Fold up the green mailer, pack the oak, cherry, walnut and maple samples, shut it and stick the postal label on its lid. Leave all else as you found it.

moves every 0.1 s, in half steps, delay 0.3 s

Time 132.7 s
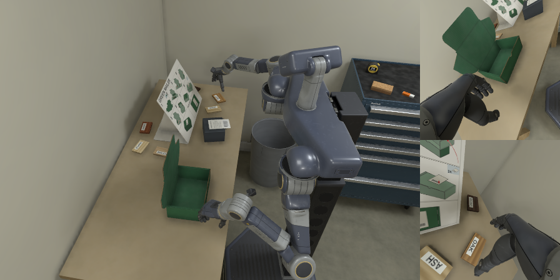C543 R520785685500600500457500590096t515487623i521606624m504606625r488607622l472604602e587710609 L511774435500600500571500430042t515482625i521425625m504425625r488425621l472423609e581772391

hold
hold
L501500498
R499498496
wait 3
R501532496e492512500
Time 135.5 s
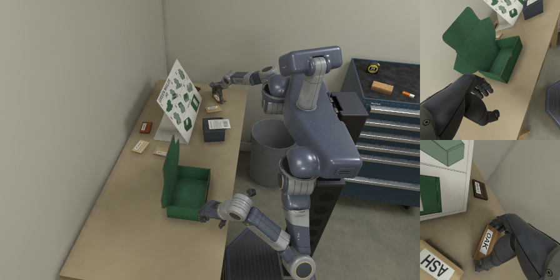C543 R520809684500600501458499591089t515493625i521597626m504598625r487597622l473593607e580723608 L511774435500600500571500430042t515482625i521425625m504425625r488425621l472423609e581772391

R501502496
Rr500497501
hold
hold
hold
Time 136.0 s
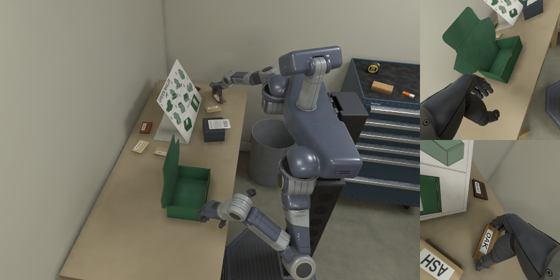C543 R520809684500600501458499591088t515495625i521597626m504598625r487597621l473594607e580724608 L511774435500600500571500430042t515482625i521425625m504425625r488425621l472423609e581772391

R501500496r501499500
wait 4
R501498496
hold
Rt500510502i499492501r500498500
hold
hold
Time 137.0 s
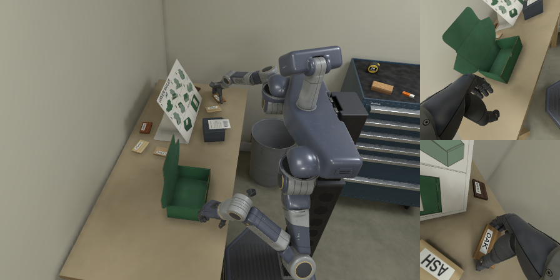C543 R520808684500600500458500591087t515495625i521597626m504598625r488598622l473594607e580723608 L511774435500600500571500430042t515482625i521425625m504425625r488425621l472423609e581772391

R502498499
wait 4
R501490498
R501478496
R502456499
R502434499t501510502r500497501e517456505
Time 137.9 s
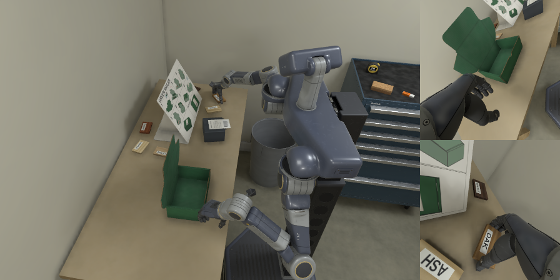C543 R520808684500600500458500591088t515495625i521597626m504598625r488597622l473594607e580723608 L511774435500600500571500430042t515482625i521425625m504425625r488425621l472423609e581772391

R502412499e519444505
R503404497e520442504
R502434499i500493501m499499500r500499500e512464501
R501476498e502490501
hold
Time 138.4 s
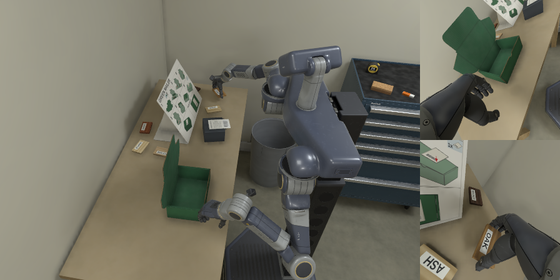C543 R520795684500600500458500591087t516495625i521596626m504598626r488597622l473594607e584714609 L511774435500600500571500430042t515482625i521425625m504425625r488425621l472423609e581772391

hold
E501501
E515504
E542511
Rt499510502i500492501r500498500 E575520
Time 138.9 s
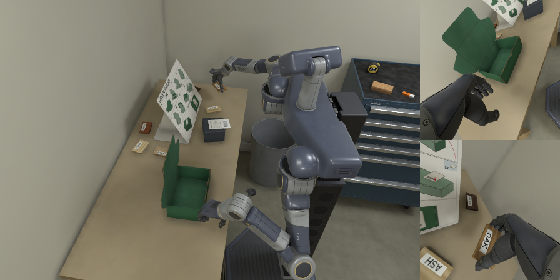C543 R520787684500600500458500591087t516495625i521596626m503598626r488597622l473594607e585709609 L511774435500600499571500430042t515482625i521425625m504425625r488425621l472423609e581772391

E606528
E630534
E644538
E647539
E638537
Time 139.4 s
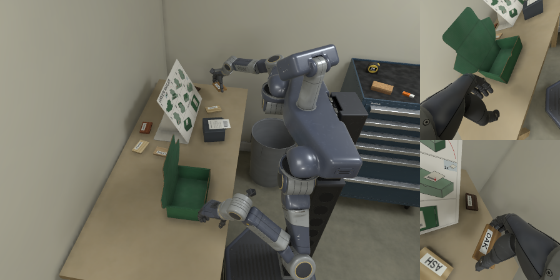C543 R520787684500600500458500591088t515494625i521596626m503598626r488597622l473594607e585709609 L511774435500600500571500430042t515482625i521425625m504425625r488425621l472423609e581772391

E617531
E587523
E552514
hold
hold
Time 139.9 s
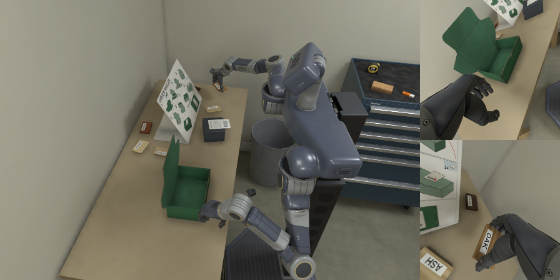C543 R520787684500600500458500591088t515494625i521596626m503598626r488597622l473594607e585709609 L511774435500600500571500430042t515482625i521425625m504425625r488425621l472423609e581772391

hold
hold
hold
hold
R485492449500494500500
R469488398500488500500e530452493
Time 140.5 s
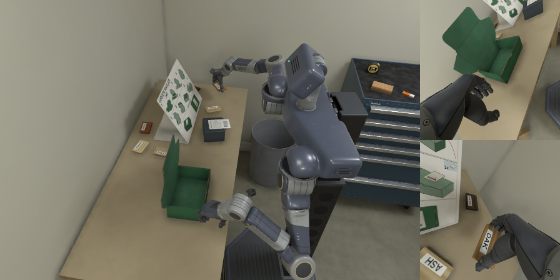C543 R520787684500600500458500591088t515494625i521596626m503598626r488597622l473594607e585709609 L511774435500600500571500430042t515482625i521425625m504425625r488425621l472423609e581772391

R463486379500484500500e525446492
R463488379500484500500e515456493 L502500496
R461490379500486500500e508470495
R461490381498486500500e504474496
R463488381498484500500t499510502m501499500e496482498
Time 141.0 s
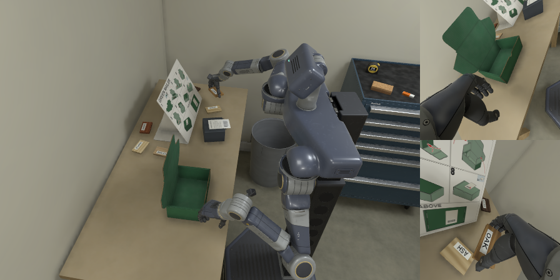C543 R513785664500600501450500587088t515494625i521596626m503598626r488597622l473594607e590701608 L511774435500600500571500430042t515482625i521425625m504425625r488425621l472423609e581772391

R465488381498484500500e492492501
R469488380498484500500e488494501
R477490378500482500500e486494501
R489488377500476500500
R501486375498468500500
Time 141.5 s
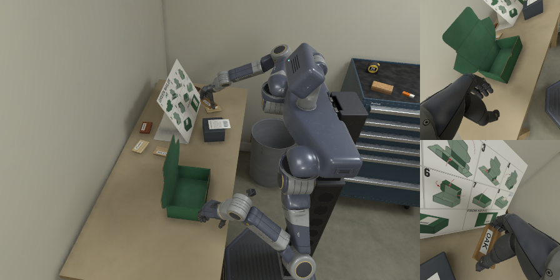C543 R503782632500600500439500579088t515494625i521596626m504598626r488597622l473594607e590695607 L511774435500600500571499430042t515482625i521425625m504425625r488425621l472423609e582771392

R515490378498462500500e512492495
R523492379500460500500e510490495
R519494378500462498500
R509496377498466498500
R495500376498474500500e447532515
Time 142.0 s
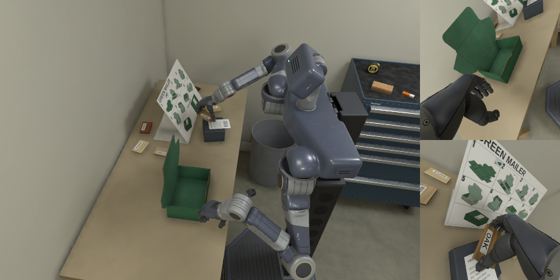C543 R502779598500600501419499559088t515494625i521596626m504598626r488597622l473594607e591694607 L511774435500600500571500430042t515482625i521425625m504425625r488425621l472423609e581772391

R487502377500482500500e413544518
R479504377500486500500e387554514
R473506380500486500500e371562500
R471506380500486500500t501510502e356558483
R471506380498488500500e352554461
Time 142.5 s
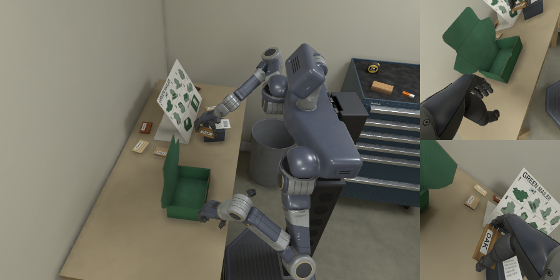C543 R502779564500600500407500536088t514494625i521596626m504598626r488597622l473594607e580700610 L511774435500600500571500430042t515482625i521425625m504425625r488425621l472423609e581772391

R471506380498488500500e356550443
R471506378500486500500e363544428
R473506378500486500500e376540413
R473506380500488500500e391536405
R471506380500488500500e404528398
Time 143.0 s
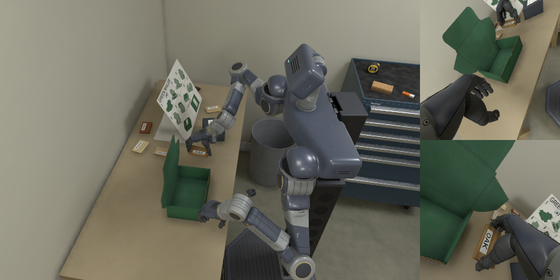C543 R494781535500600500403500526087t515494625i521596626m504598626r488597622l473594607e542716603 L511774435500600500571500430042t515482625i521425625m504425625r488425621l472423609e581772391

R474506388500488500500e423520403
R486504429498492500500
R498500476498496502500
hold
hold
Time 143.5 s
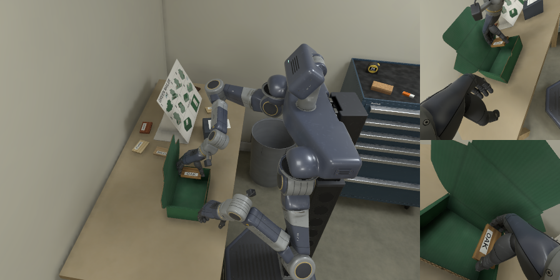C543 R485783501501600500401501514087t515494625i521596626m504598626r488597622l473594607e513724577 L511774435500600500571500430042t515482625i521425625m504425625r488425621l472423609e581772392

hold
hold
R500500502
hold
hold
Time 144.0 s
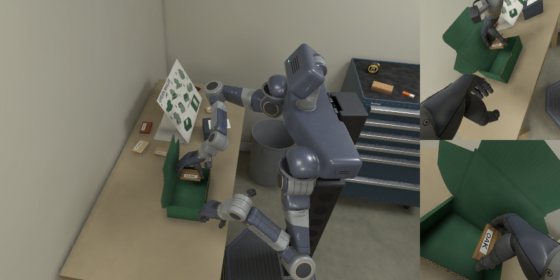C543 R485783500500600500401500513087t515494625i521596626m504598626r488597622l473594607e512725575 L511774435500600500571500430042t515482625i521425625m504425625r488425621l472423609e581772391

R502498502
hold
hold
R502526502
R502554502
R502566502e507530493
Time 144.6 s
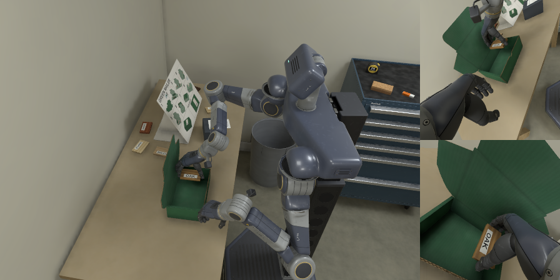C543 R485783500500600500401500513087t515494625i521596626m504598626r488597622l473594607e512725575 L511774435500600500571500430042t515482625i521425625m504425625r488425621l472423609e581772391

R502564500e503522492
R502564500500500500500
R502560500
R504546500
R502528502
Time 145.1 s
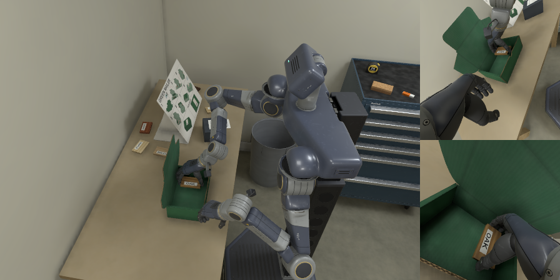C543 R485798500500600500401500513087t515494625i521596626m504598626r488597622l473594607e514731574 L511774435500600500571500430042t515482625i521425625m504425625r488425621l472423609e581772392

R502516502
R502508500
R502504500
hold
hold
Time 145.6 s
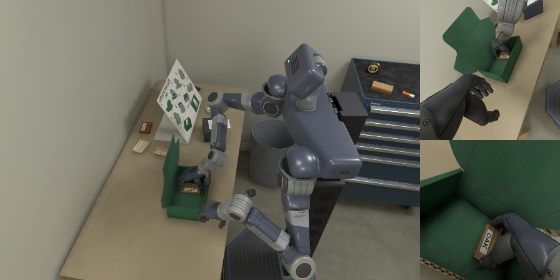C543 R485808500500600500401500513087t515494625i521596626m504597625r488597622l473594607e515736573 L511774435500600500571500430042t515482625i521425625m504425625r488425621l472423609e581772392

hold
Rt499511502i500492501m499499500r500498501
hold
L500498502
Rr500499500
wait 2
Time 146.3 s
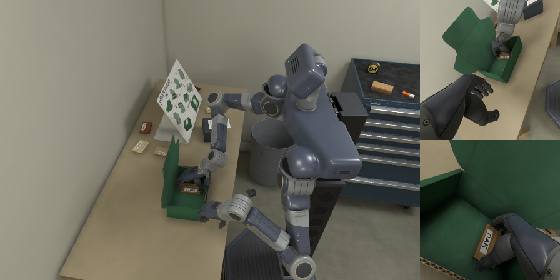C543 R485808500499600500401499513087t515494625i521596626m503597625r488597622l473594607e515737573 L511774435500600500571500430042t515482625i521425625m504425625r488425621l472423609e581772392

Rt500505501i500496501r500499500
R502504502t501500500i500499500m500499500r500500501
Rt500499500i500501500m500502500r500501500l500502500
Rt500498499i500503500m500504500r500503500l500503499
Rt500498499m500505500r500504500l500504498
Rt500497499i500507499m500510500r500507500l500506497
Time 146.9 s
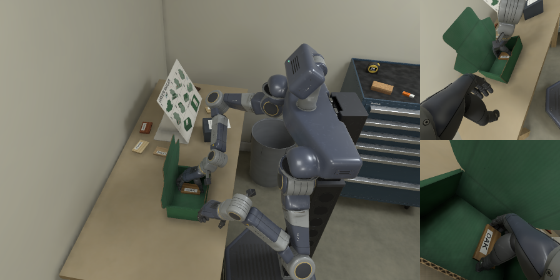C543 R485808500499600500401499513089t515493625i521596626m503597624r488597623l473594607e515737573 L511774435500600500571500430042t515482625i521425625m504425625r488425621l472423609e581772391

R502502502t502496499i500506499m501510501r500506500l499510495
Rt501496499i500505499m501511501r500504499
Rm501508500r500502499l499505497
Rt499499500m501506500l500501499
hold
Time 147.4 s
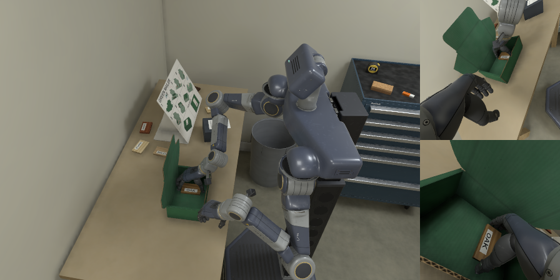C543 R485808500499600500401499513096t516489623i521605625m503605625r487605623l472602603e515737573 L511774435500600500571500430042t515482625i521425625m504425625r488425621l472423609e581772391

Rm501502500
Rm501500500
hold
R502482502m500499501e494484503
R502446502m500498501e491468507
R500418500m499497500e489460509
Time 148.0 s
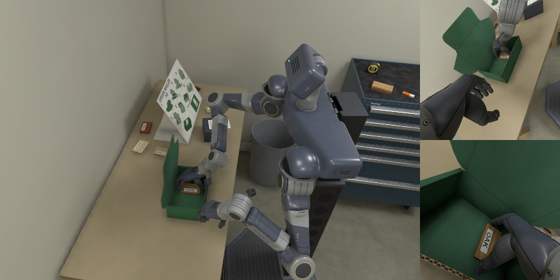C543 R485808500499600500401499513096t515488623i521605624m504610625r487606622l473602604e515737573 L511774435500600500571500430042t515482625i521425625m504425625r488425621l472423609e581772391

R502412500e489458509
R504412504m500498500
R505412508
R512416527500502500500e509462527
R525420554500506500500e527458552
